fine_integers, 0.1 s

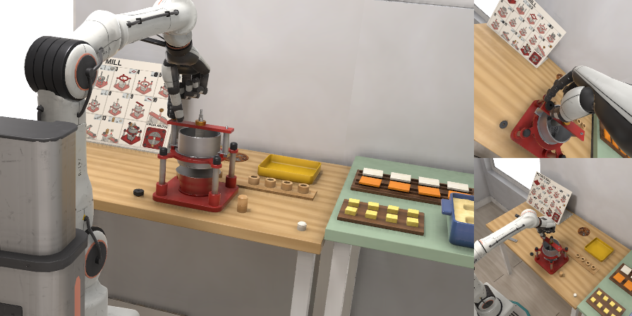R 572 -68 221, 0 -1 -100, 100 0 0, 0, tips 5 52 177, 38 80 178, 9 63 98, -14 58 89, -31 58 79. Base. Camera -944 -441 596, 95 13 -30, 16 -98 8
57189,-6822,22111,22207,22124,-108,0,548,5201,17668,3765,8019,17833,934,6348,9824,-1412,5789,8863,-3099,5792,7947,0,0,0

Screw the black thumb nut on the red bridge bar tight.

57190,-6844,22106,22210,22119,-114,0,1398,5500,17560,3211,7569,17632,934,6343,9765,-1421,5786,8880,-3063,5795,7949,-2,-6,-1
